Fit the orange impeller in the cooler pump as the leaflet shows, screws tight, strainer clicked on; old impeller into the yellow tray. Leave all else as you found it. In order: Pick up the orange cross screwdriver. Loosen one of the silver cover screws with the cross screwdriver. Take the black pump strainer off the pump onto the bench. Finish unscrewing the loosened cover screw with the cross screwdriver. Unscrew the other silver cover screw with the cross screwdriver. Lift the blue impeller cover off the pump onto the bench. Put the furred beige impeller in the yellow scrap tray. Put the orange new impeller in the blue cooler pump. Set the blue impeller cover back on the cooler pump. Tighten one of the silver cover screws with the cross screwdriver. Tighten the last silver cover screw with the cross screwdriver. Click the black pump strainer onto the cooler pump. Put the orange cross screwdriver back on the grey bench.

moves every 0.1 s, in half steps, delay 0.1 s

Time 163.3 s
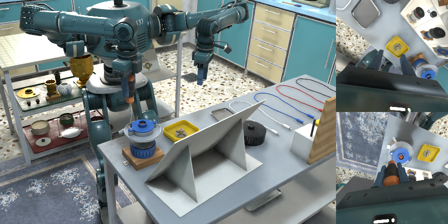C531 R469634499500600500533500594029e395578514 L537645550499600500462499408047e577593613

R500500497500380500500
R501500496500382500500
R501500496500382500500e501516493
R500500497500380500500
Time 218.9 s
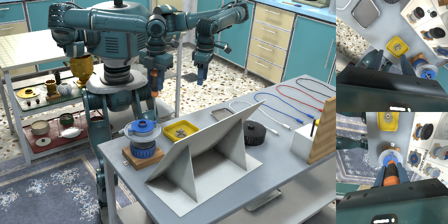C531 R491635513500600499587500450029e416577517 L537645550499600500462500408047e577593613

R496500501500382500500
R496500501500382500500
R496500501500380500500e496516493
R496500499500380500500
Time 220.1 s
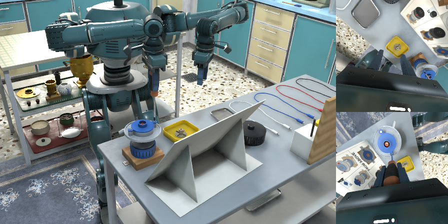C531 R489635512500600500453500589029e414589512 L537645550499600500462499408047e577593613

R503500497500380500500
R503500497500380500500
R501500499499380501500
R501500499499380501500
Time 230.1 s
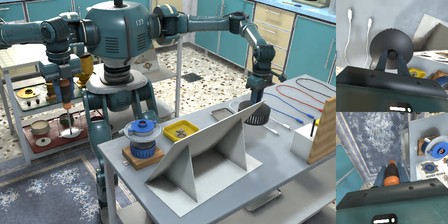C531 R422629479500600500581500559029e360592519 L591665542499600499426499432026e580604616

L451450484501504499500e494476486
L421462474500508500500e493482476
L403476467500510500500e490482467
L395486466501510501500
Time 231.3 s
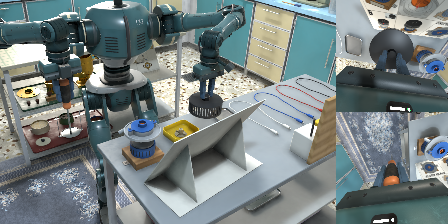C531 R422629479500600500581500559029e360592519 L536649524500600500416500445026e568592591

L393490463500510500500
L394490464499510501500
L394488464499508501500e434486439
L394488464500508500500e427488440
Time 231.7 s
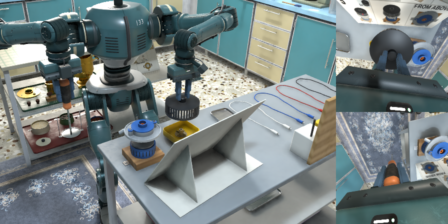C531 R422629479500600500581500559029e360592519 L513646516500600500413500451026e557590577

L393488463500510500500e420490442
L394494464499510501500
L405510467499508501500
L421530474500506500500
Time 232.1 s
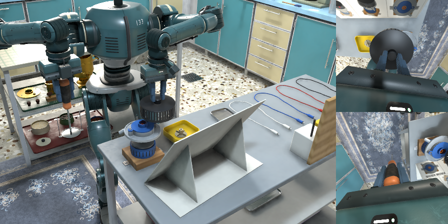C531 R422629479500600500581500559029e360592519 L491644508499600500410500457026e540588565

L453546484499504499500
L483550494
L500534500
hold
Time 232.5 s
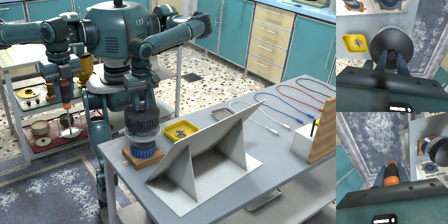C531 R422629479500600500581500559029e360592519 L480652505500600500408500460026e531593559

hold
hold
hold
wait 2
L500508500503500503500
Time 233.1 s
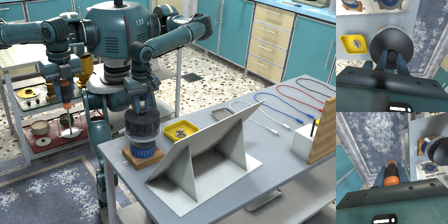C531 R422629479500600500581500559029e360592519 L480654505500600500408500460026e531593559

L501516499507500504500
L501522499510500504500
L500520497508502503500
L500514497506500503500
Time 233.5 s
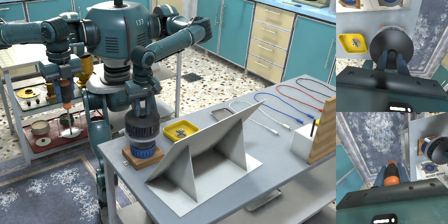C531 R422629479500600500581500559029e360592519 L480657504497600505408500460026e531596558

L501506496
L501502496
L501500496
L501500496
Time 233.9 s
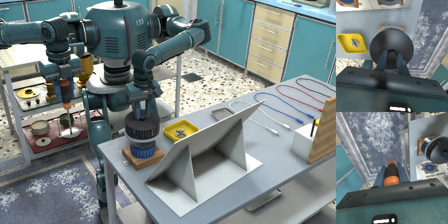C531 R422629479500600500581500559029e360592519 L480659504496600507408499460026e530598557

L503500497
L500502500497500497500
L500504503494500497500
L499504504494500497500
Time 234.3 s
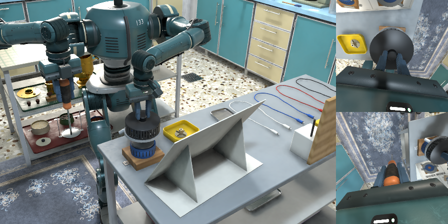C531 R422629479500600500581500559029e360592519 L480659503497600505408500460026e530598557

L500504503496500499500
L500506503496500499500
L499508501494500497500
L500510500
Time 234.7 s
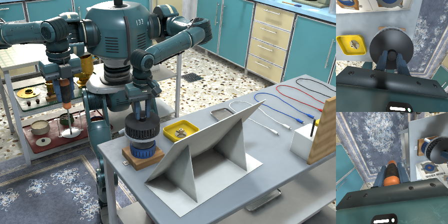C531 R422629479500600500581500559029e360592519 L480660504499600501408499460026e531597558

L500514500
L500520500500500500500
L500526500
hold
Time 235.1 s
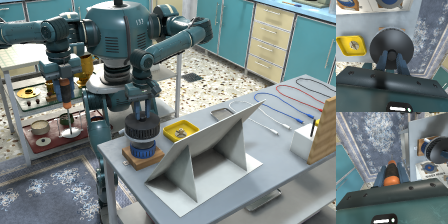C531 R422629479500600500581500559029e360592519 L480660504499600499408499460026e532597558

hold
L499516499
L499508499
L499498499
L499492499
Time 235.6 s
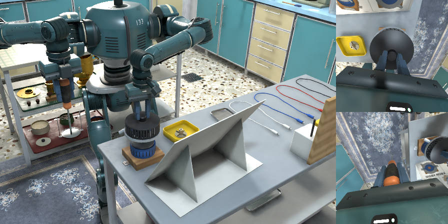C531 R422629479500600500581500559029e360592519 L480660505499600500408499460026e532597558

L499490499
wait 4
R500500500
hold
hold
hold
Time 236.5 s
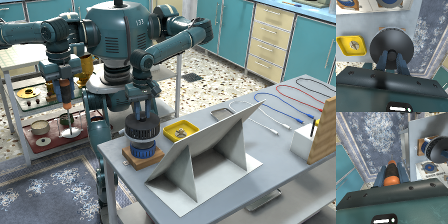C531 R422629479500600500581500559029e360592519 L480660505499600500408499460026e532597558

L499494499
L499498499499500499520
hold
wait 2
R504498501501498499500 L501496501
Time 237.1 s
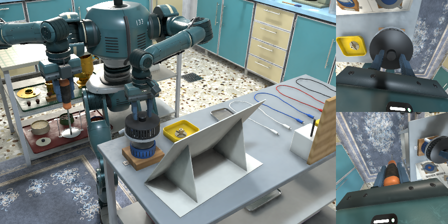C531 R422629479500600500581500559029e360592519 L480660504500600500408500460046e532597558

R527494513510494493500 L501472501
R555490527518488487500 L501446501e499464510
R580486541527482482500 L507434510493508501500e515458518
R596484548531480478500 L511436520484520501500
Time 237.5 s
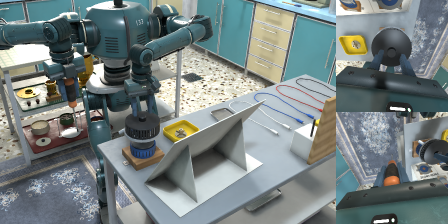C531 R427628482505600507578492562029e363592518 L480654505500600500408500460046e531593559

R606486553535478476500 L518444527473536501500
R606492553535478473500 L518452530465548501500
R604502551535480470500 L520454534460554503500
R604508551534480466500 L518456538458554503500
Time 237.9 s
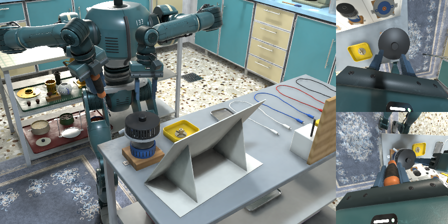C531 R449626492518593532564464568029e376593512 L483642509497598481402493484046e543586567

R604514551533480465500 L518456538458554503500
R599520551531482466500e552542485 L517460537460556503500
R587528551527486473500e548538489 L511468528460554503500
R572534550520490480500 L506482517463548503500
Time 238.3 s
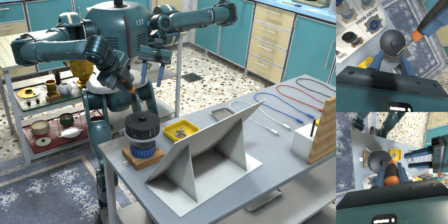C531 R470629503532576557542435563029e388602508 L487633517482588456404493526046e560587582

R549538544 L496510499476532501500
R527534535 L487536482490514501500e503522492
R511522520 L480548472497504500500e489514474
R503508506501500499500 L483542472
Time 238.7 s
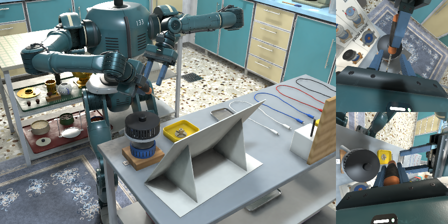C531 R482636513536567565533426559029e393608507 L487635516469578446413500549046e565594586

L492526483
hold
L500500500
hold
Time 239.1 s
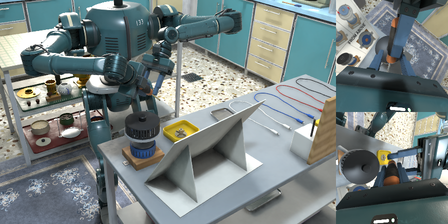C531 R482637513536567565532425558029e393608507 L485640513469578446413500549046e564595584

hold
L500500500500500500460
L500500500500500500460
L500500500500500500460
L500500500500500500466
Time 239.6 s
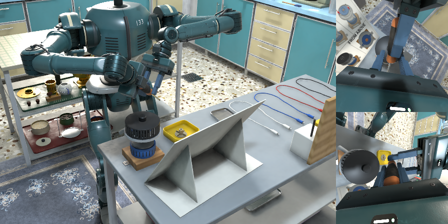C531 R482637513536567565532426558029e393608507 L485640513469578446413500549034e564595584

hold
hold
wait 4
R500500500500500500521
hold
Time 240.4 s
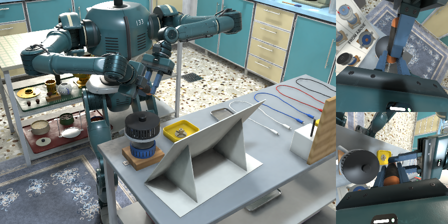C531 R482637513536567565532426558030e393608507 L485640513469578446413500549027e564595584

hold
hold
hold
hold
R494490491
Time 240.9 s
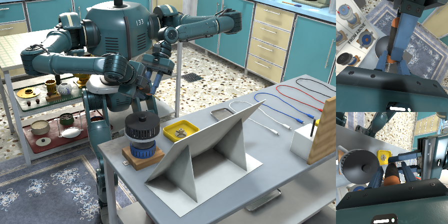C531 R482637513536567565532426558050e393608507 L485640513469578446413500549027e564595584

R485472473
R475454455 L514498503503496500500
R466444443 L541496507507490501500
R461448446496492499500 L571492512514484503500
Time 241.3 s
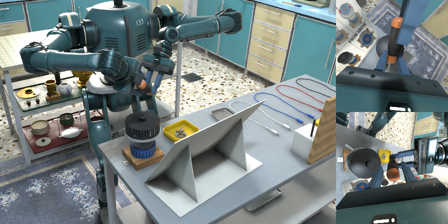C531 R477629505536567565533426558050e394605507 L488639514471579447411499546027e566595586

R454462456492478494500 L593490517518480504500
R449478466484462490500 L606490519521478504500
R446492474477448486500 L610492520521476502500
R446500480475440483500e511478503 L610490520521476502500e524498555
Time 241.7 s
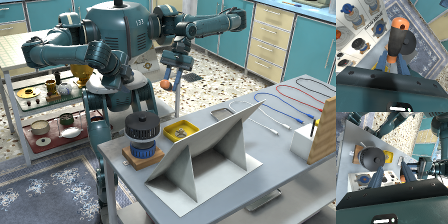C531 R468623498527570566516429569050e395602507 L507638517475585454406491534027e571596595

R442506481475436483500e500466506 L609490522523476503500e518496552
R441508480475436483500e489456511 L609492522523474503500
R441508480473436482500e479452513 L610496520523474503500
R441508480473436482500e473458513 L612502522521474502500
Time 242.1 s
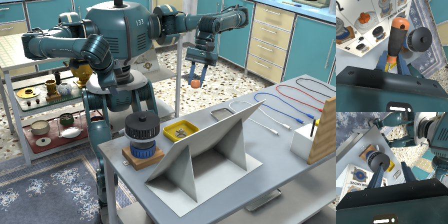C531 R456624493508580559473444579050e396596508 L530636522481591464402485514027e576596606

R442510479473436482500e469466511 L612508522520474500500
R444510477475436483500e465464515 L610516520520474497500
R445508476475436483500e460454522 L609524519518474496500
R445508476473438482500e450466521 L607530520517472494500
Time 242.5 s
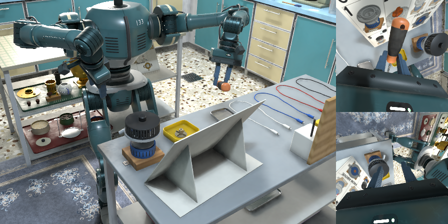C531 R444626489495590543433465565050e389587511 L553639527486596475402484493027e578597612

R446506477473438482500e442484518 L607534520517472494500
R446508477475436483500e439500515 L605534520517472494500
R448508476475436483500e435506517 L605536520518472493500
R451506476475438483500 L607536520517472494500
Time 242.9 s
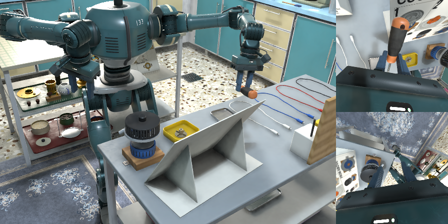C531 R433628484492597522406485532050e378583515 L576646531493599485405489472027e578599614

R452504477475440483500 L605538520517472494500
R459506481479448484500 L595546519516474493500
R470504487486462489500 L576562514514480494500
R483502491492476494500 L551576509508488497500
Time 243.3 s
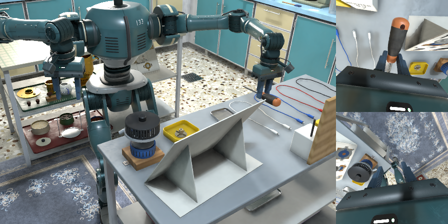C531 R423629480499600503400499494050e363587519 L596655536499600497412497453027e578601610

L525584503
L508588500
L501590499
L500590497
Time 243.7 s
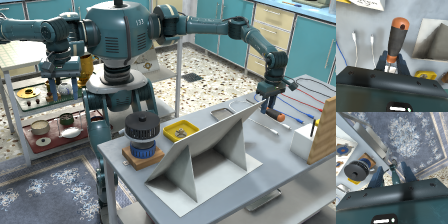C531 R422629479500600500401500486050e360588521 L602673537499600500414499450027e578608607

L499590499
L500588500
L500586500e493530482
L499574499
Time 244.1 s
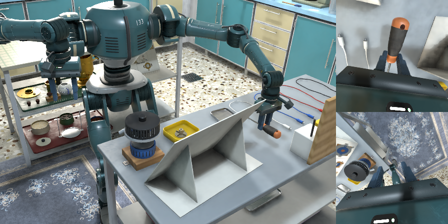C531 R422629479500600500401500487050e360588521 L602695537499600500413499450027e577617603

L499556499
L499538499
L500524500
L500518500
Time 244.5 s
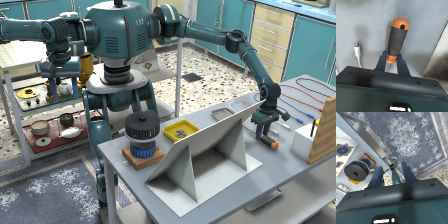C531 R422629479500600500401500487050e360588521 L601704537499600500413499450027e576621601

L500516500
L500516500
L500518500
L500518500500500500520
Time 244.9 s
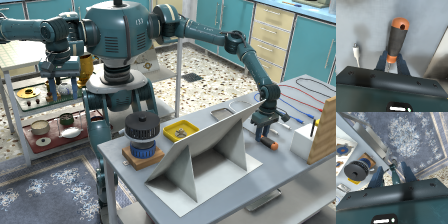C531 R422629479500600500401500487050e360588521 L601705537499600500414499450027e575622601

hold
hold
hold
hold
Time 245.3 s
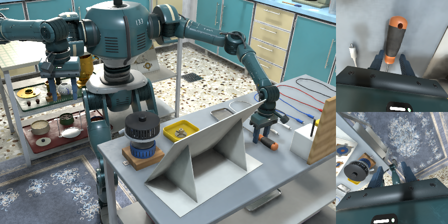C531 R421629479500600500401500487050e360588521 L600706536499600500413499450046e575623600

hold
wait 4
R504500499
hold
hold
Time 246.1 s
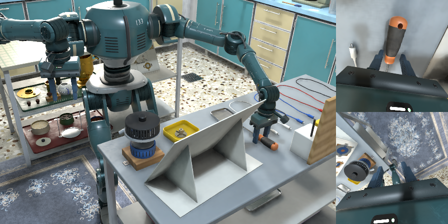C531 R422629479500600500401500487050e361588521 L600706536499600500414499450045e575623600

hold
L508482506
L508454506
L500428503
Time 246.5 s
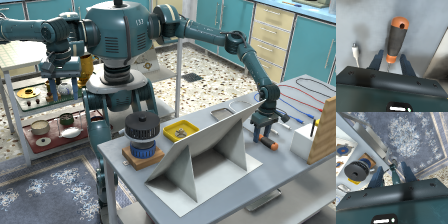C531 R422629479500600500401500487050e361588520 L602703537499600500414499450047e575622601

L493416507
L480416520
L466424534
L450434546
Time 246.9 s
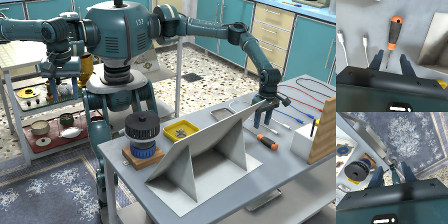C531 R422629479500600500401500487050e361588520 L598685540500600499413499450047e579612611

L443444554
L450456546501500501500
L463470534
L479486518
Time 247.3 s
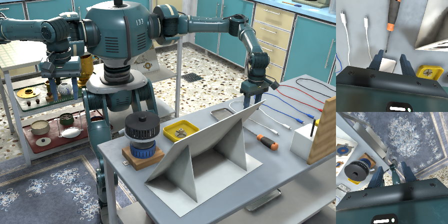C531 R422629479500600500401500487050e361588520 L589675549500600499414500450047e581610622

L493496507
hold
hold
hold
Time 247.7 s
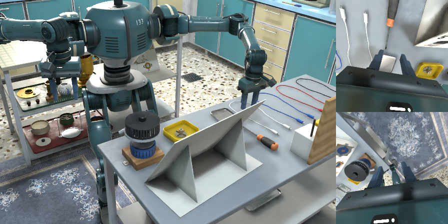C531 R422629479500600500401500487050e361588520 L587674550500600499414499450047e581609625

hold
hold
hold
hold
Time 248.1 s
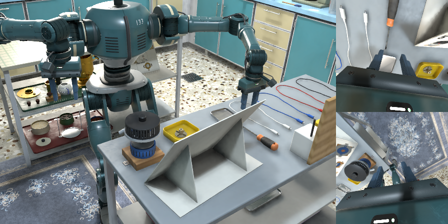C531 R422629479500600500401500487050e361588520 L587674551500600500414499450047e581609625

hold
hold
hold
hold
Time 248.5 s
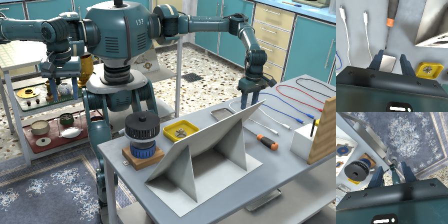C531 R422629479500600500401500487050e361588520 L587674551500600500414499450047e581609624

done
